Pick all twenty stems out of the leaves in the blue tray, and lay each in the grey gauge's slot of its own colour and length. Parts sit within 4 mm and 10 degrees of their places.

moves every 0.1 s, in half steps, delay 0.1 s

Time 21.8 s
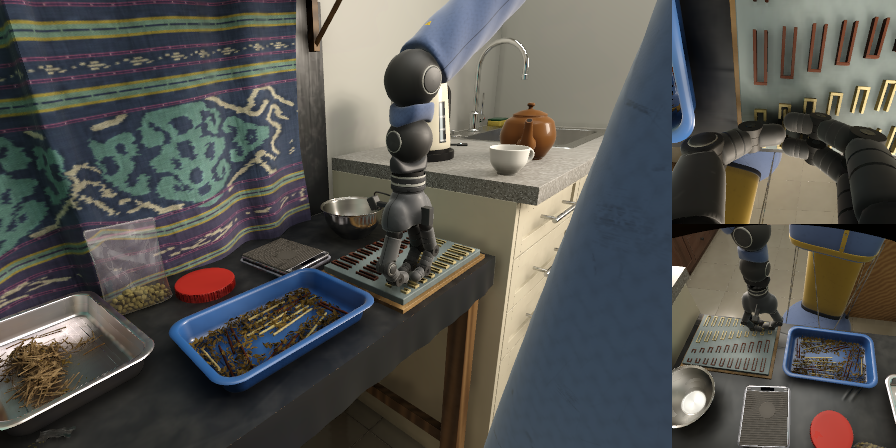C520 R530591414500600500571500570000t500490659i515509661m485509661e605434449

hold
hold
hold
hold
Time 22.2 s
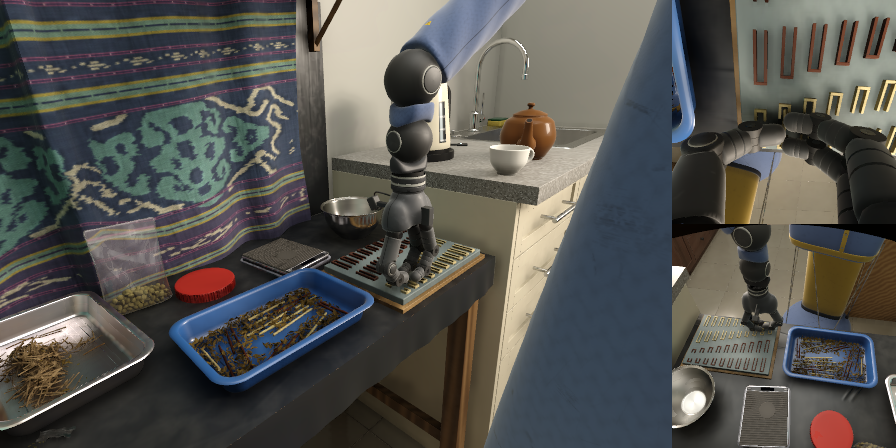C520 R530591414500600500571500570000t500490659i515509661m485509661e605434449

hold
hold
hold
hold
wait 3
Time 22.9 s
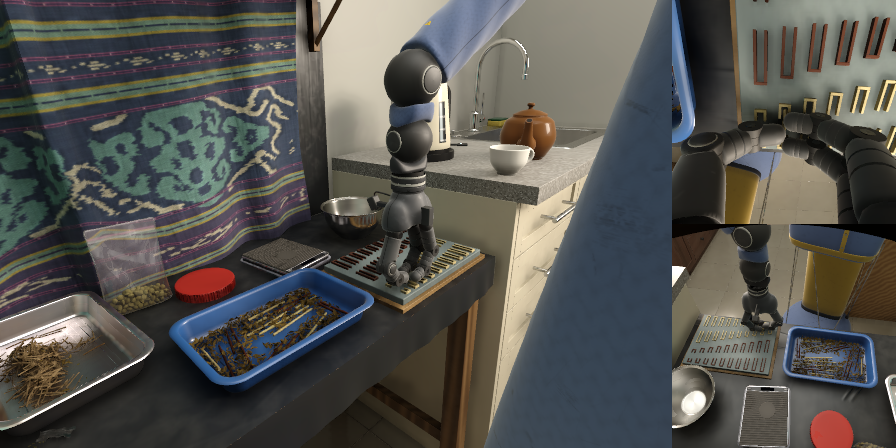C520 R530591414500600500571500570000t500490659i515509661m485509661e605434449

hold
hold
Rt500501499i500499499m500499499
hold
Rt500499500i500501500m500501500
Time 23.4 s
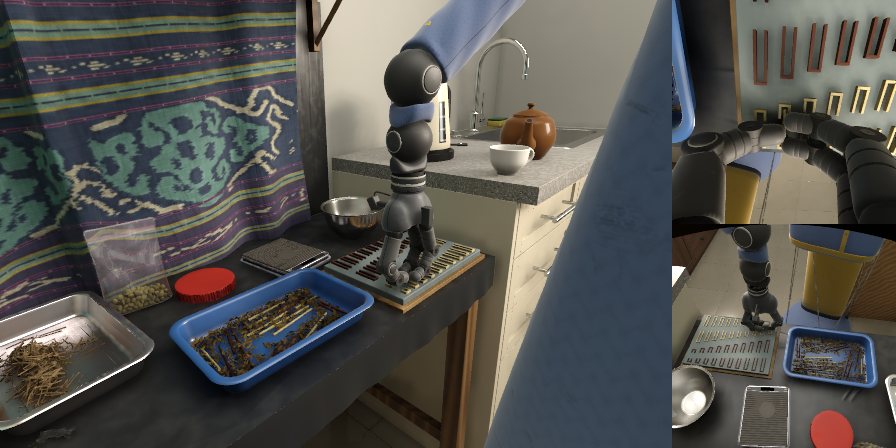C520 R530591414500600500571500570000t500490659i515509661m485509660e605434449

Rt500497500i500503500m500503500
Rt500496500i500504500m500504500
hold
hold
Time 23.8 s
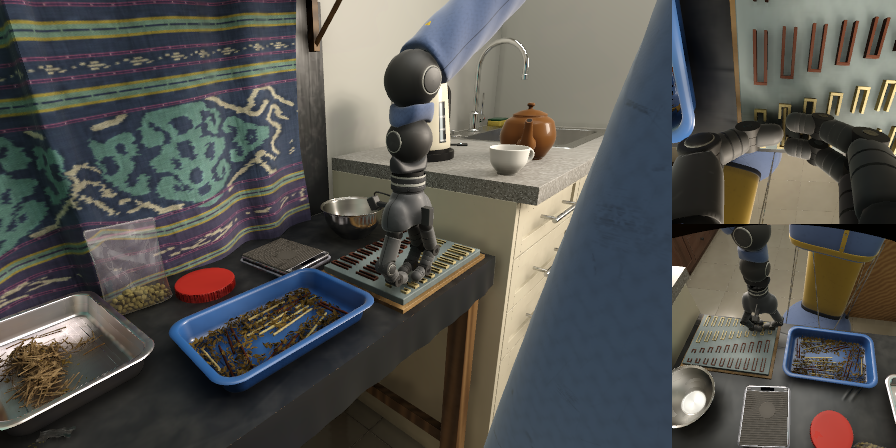C520 R530591414500600500571500570002t500487659i515512660m485512660e605434449

hold
hold
hold
hold
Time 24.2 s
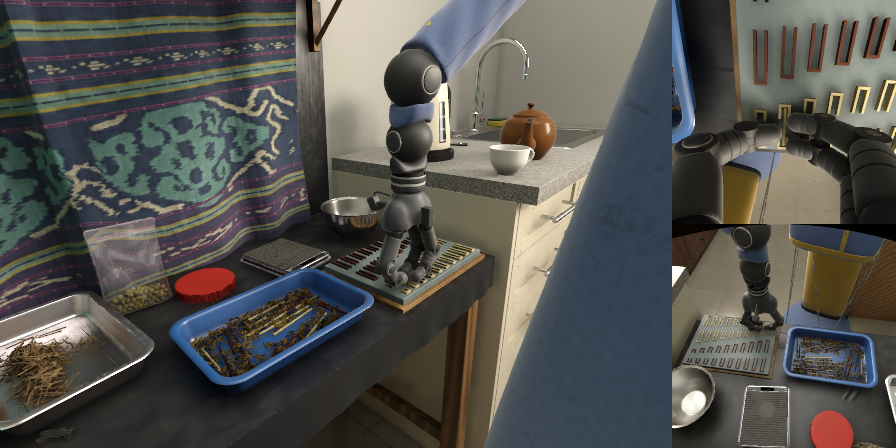C520 R530591414500600500571500570005t500486659i515513660m485513660e605434449

hold
hold
hold
hold
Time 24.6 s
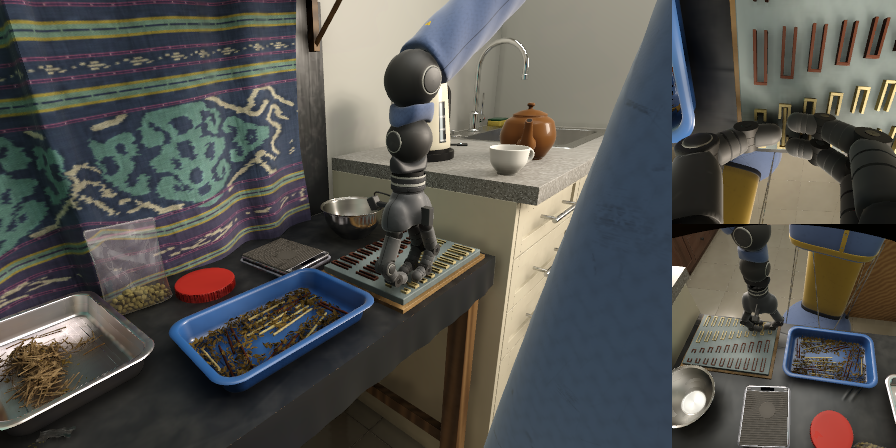C520 R530591414500600500571500570005t500486659i515513660m485513660e605434449

hold
hold
hold
hold
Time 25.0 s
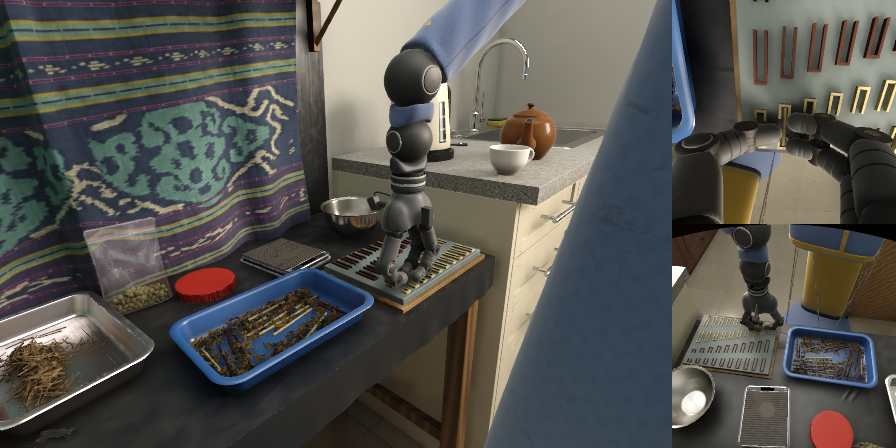C520 R530591414500600500571500570005t500486659i515513660m485513660e605434449

hold
hold
hold
hold
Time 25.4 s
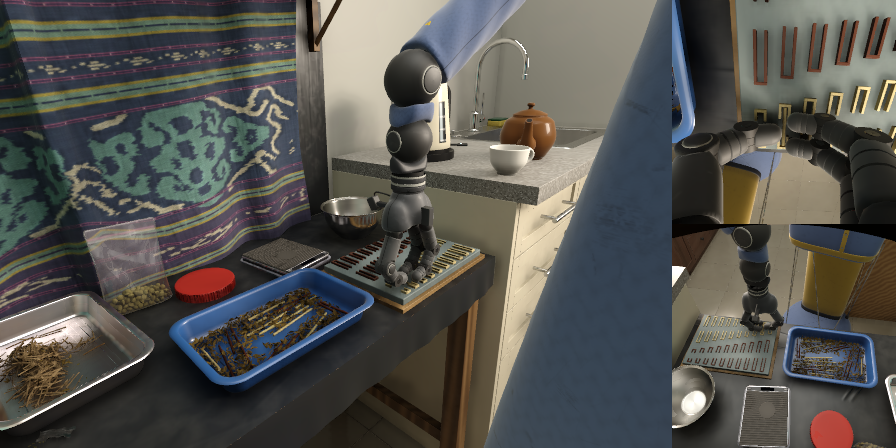C520 R530591414500600500571500570005t500486659i515513660m485513660e605434449

hold
hold
hold
hold
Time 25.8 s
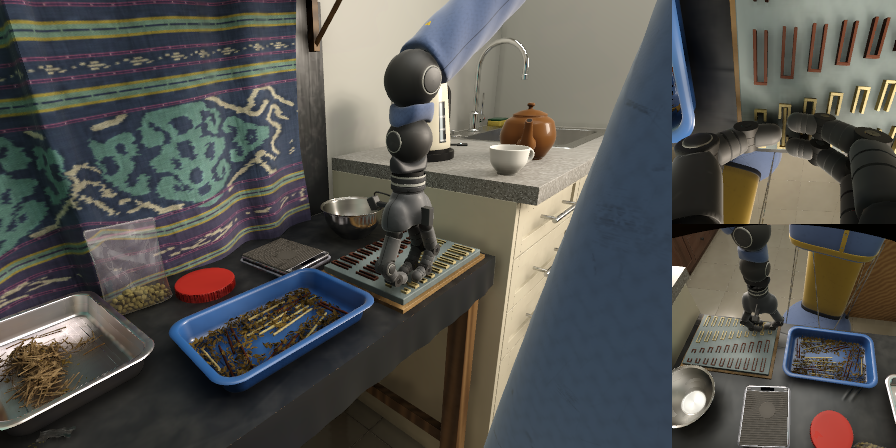C520 R530591414500600500571500570005t500486659i515513660m485513660e605434449

hold
hold
Ri500501501
hold
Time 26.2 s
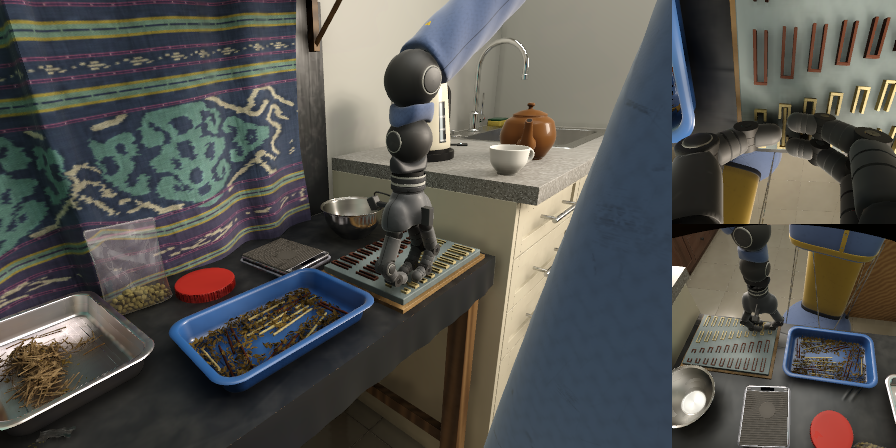C520 R530591414500600500571500570005t500486659i515513660m485513660e605434449

hold
hold
hold
hold
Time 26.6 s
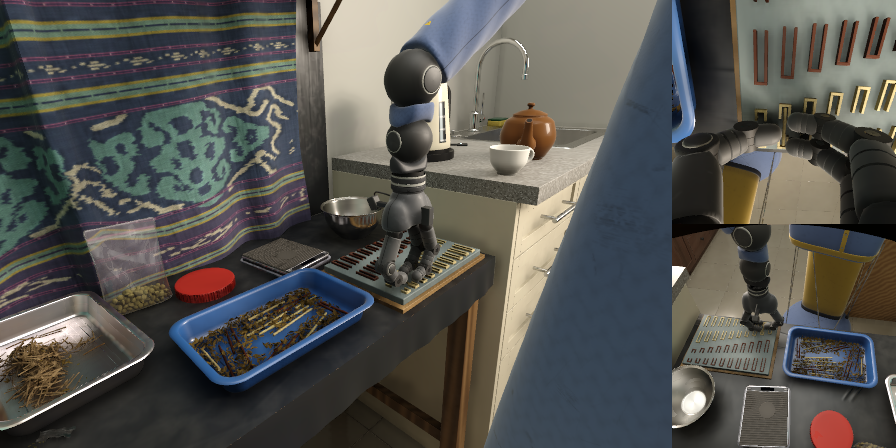C520 R530591414500600500571500570005t500486659i515513661m485513660e605434449

hold
hold
hold
hold
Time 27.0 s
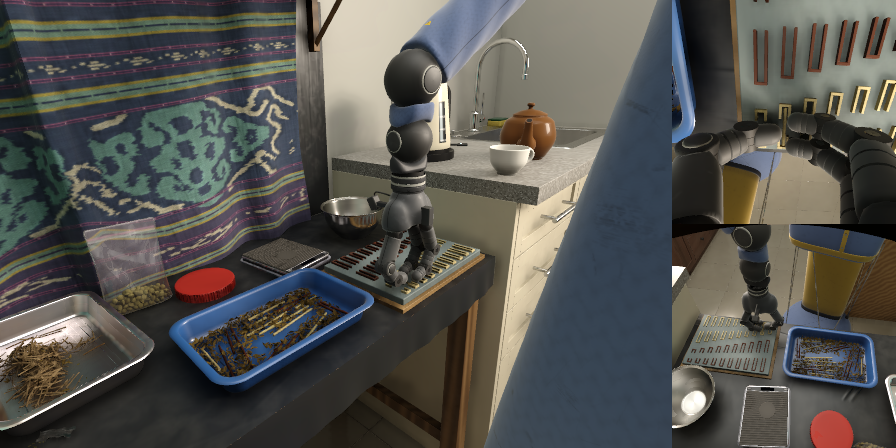C520 R530591414500600500571500570005t500486659i515513661m485513660e605434449

hold
hold
hold
hold
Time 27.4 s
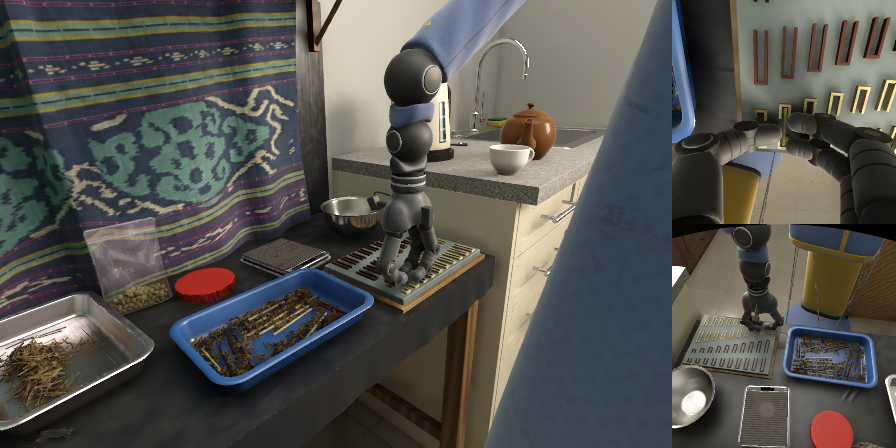C520 R530591414500600500571500570005t500486659i515513661m485513660e605434449

hold
hold
hold
hold
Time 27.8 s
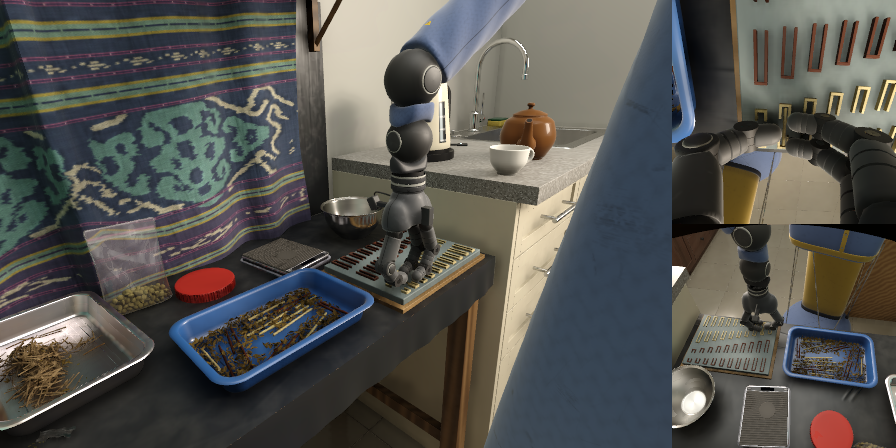C520 R530591414500600500571500570005t500486659i515513661m485513660e605434449

hold
hold
hold
hold
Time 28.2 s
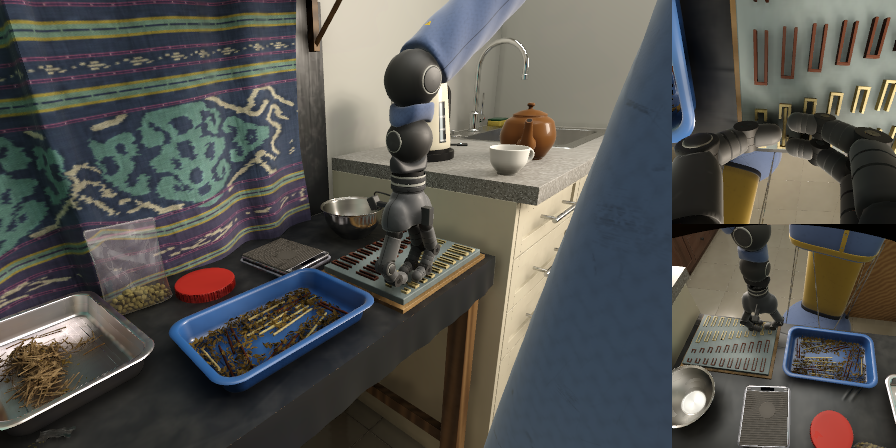C520 R530591414500600500571500570005t500486659i515513661m485513660e605434449

hold
hold
hold
hold
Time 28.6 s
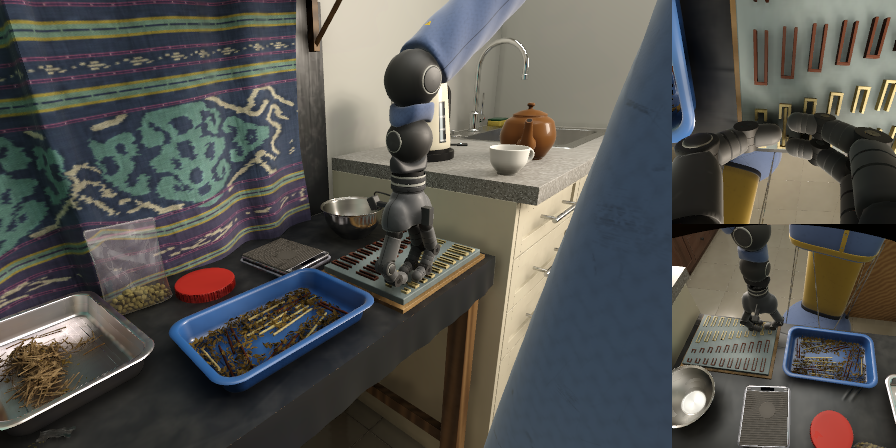C520 R530591414500600500571500570005t500486659i515513661m485513660e605434449

hold
hold
hold
hold
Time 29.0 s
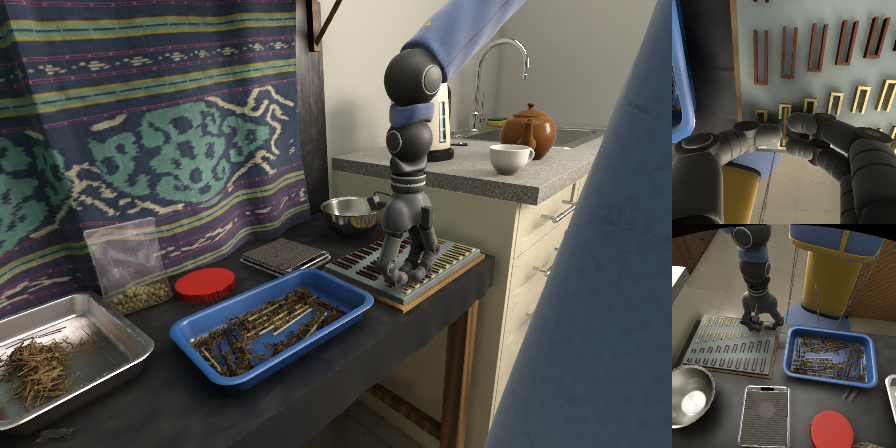C520 R530591414500600500571500570005t500486659i515513661m485513660e605434449

Ri500501500
hold
hold
hold
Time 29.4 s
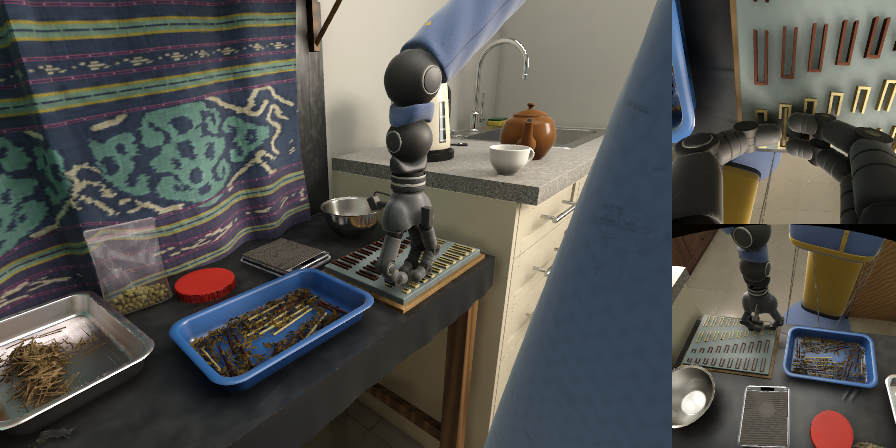C520 R530591414500600500571500570005t500486659i515513660m485513660e605434449

hold
Ri500501501
hold
hold
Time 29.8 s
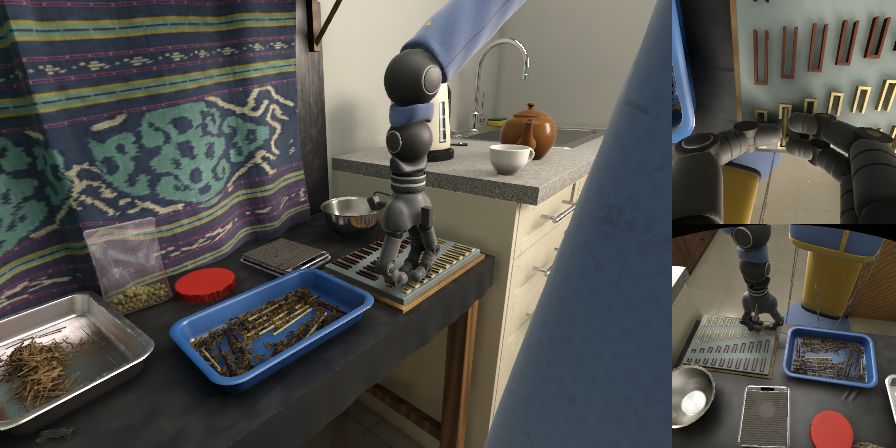C520 R530591414500600500571500570005t500486659i515513660m485513660e605434449

hold
hold
Ri500500501
hold
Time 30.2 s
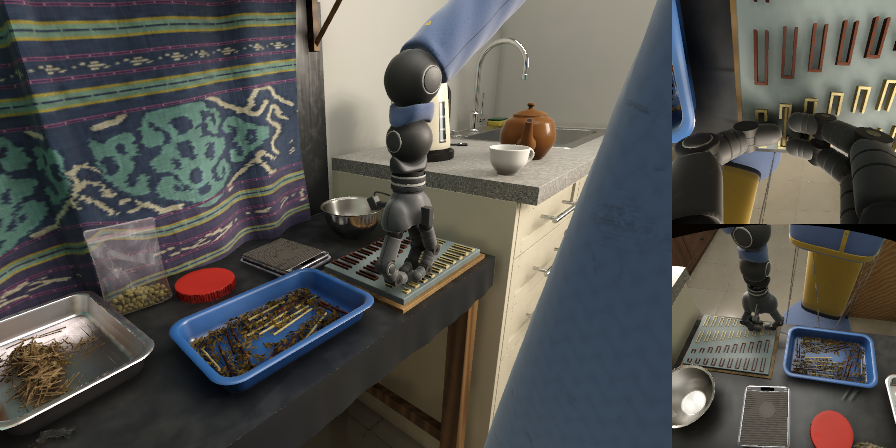C520 R530591414500600500571500570005t500486659i515514661m485513660e605434449

hold
hold
hold
R500496497
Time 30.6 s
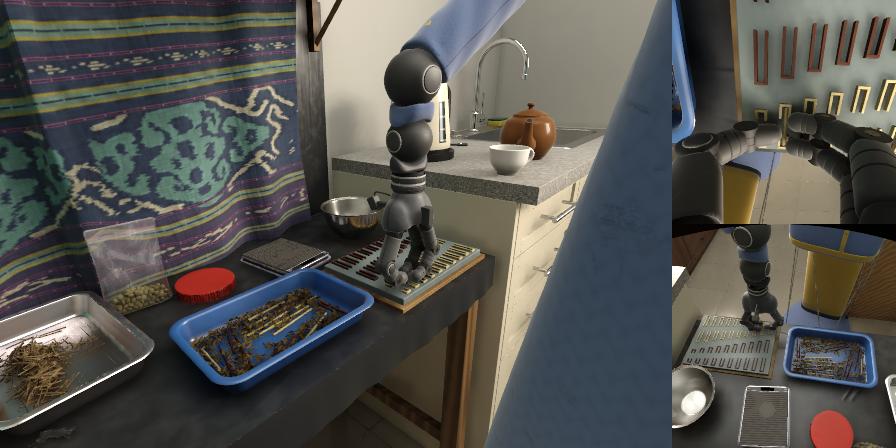C520 R530591414500600500571500570005t500486659i515513661m485513660e605434449

R497480495e519512508
R487464490500502500500e523520510
R454460474497506498500i500500499
R419466454495512493500i500499499
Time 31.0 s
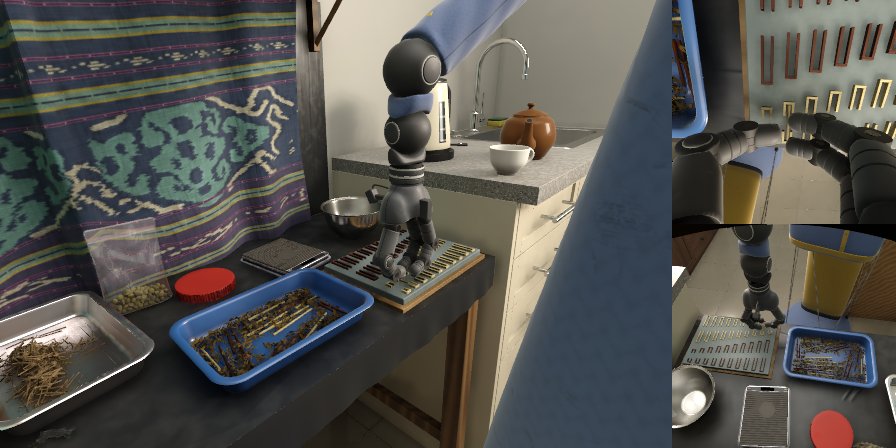C520 R529586413500600499572501569005t500486659i515514662m485513660e608436450

R390474439493514492500
R379482430491516493500e379502476
R379492430491516493500
R381500432492516494500
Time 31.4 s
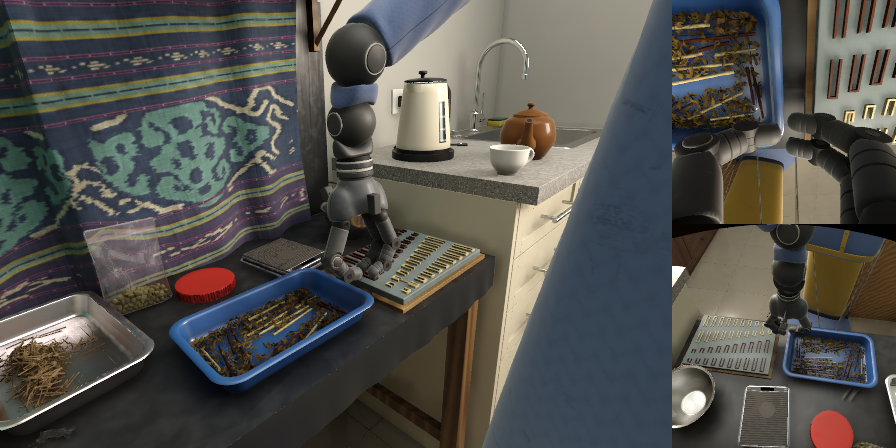C520 R506582400505600493579500561005t500486659i515513661m485513660e587435446

R388512435491516495500
R399516441491516495500e406544480
R423514455494512498500e432532483
R449508470497506500500
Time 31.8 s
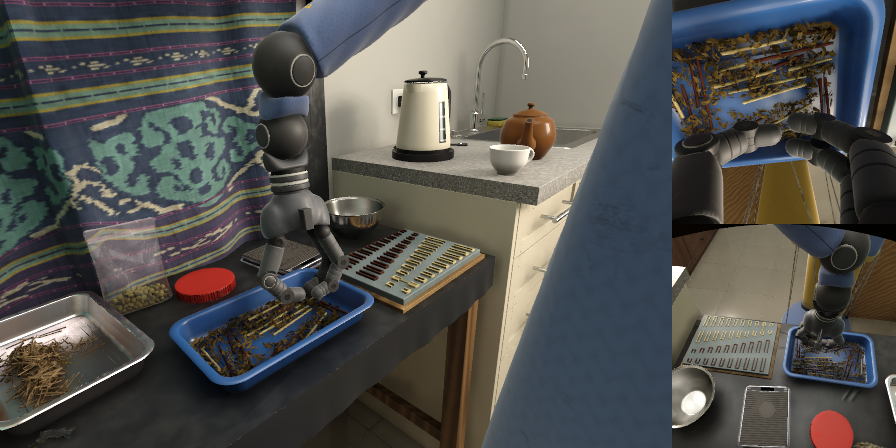C520 R483584388509599487585500552005t500486659i515513661m485513660e563442440

R477502484
R495498493499502502500
hold
hold
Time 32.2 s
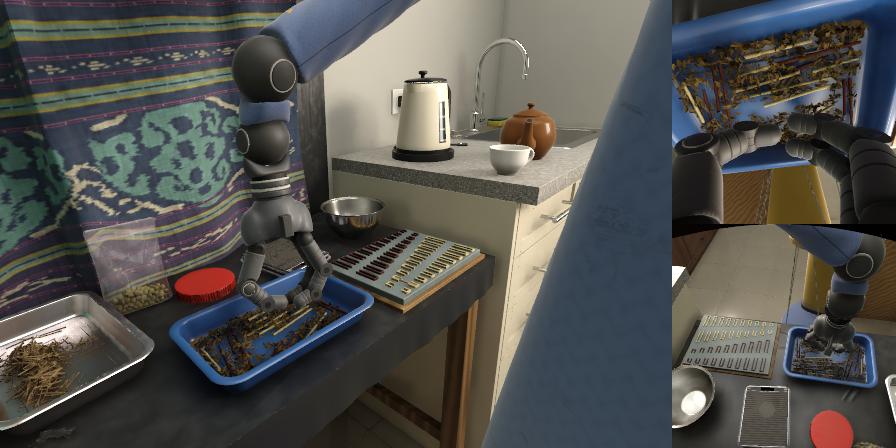C520 R479585385508599485587500550005t500486659i515513661m485513660e557444438

hold
hold
hold
hold
hold
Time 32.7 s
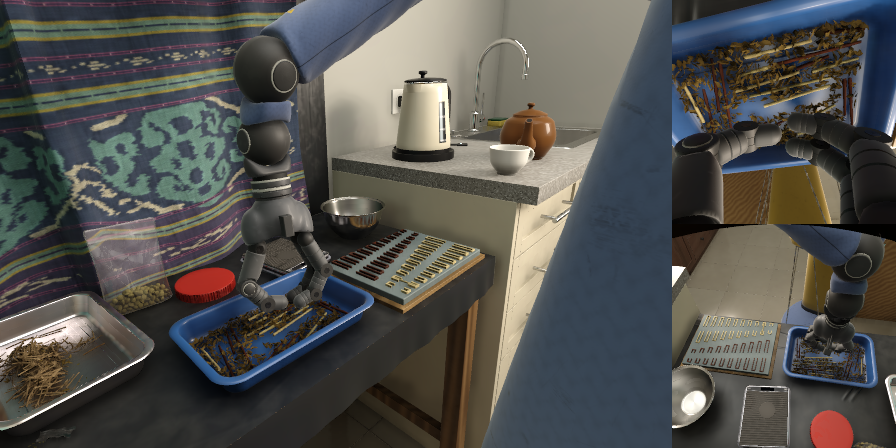C520 R479585385508599485587501550005t500486659i515513661m485513660e557444439

hold
hold
hold
hold
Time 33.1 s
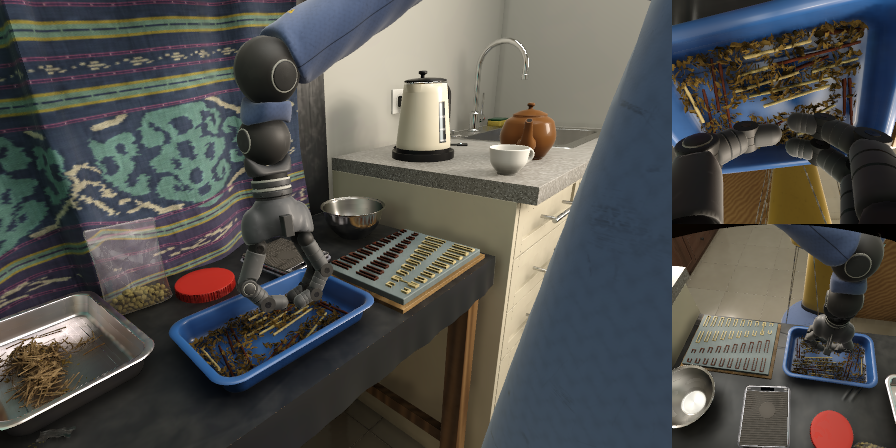C520 R479585385508599485587501550005t500486659i515513661m485513660e557444439

hold
hold
hold
hold
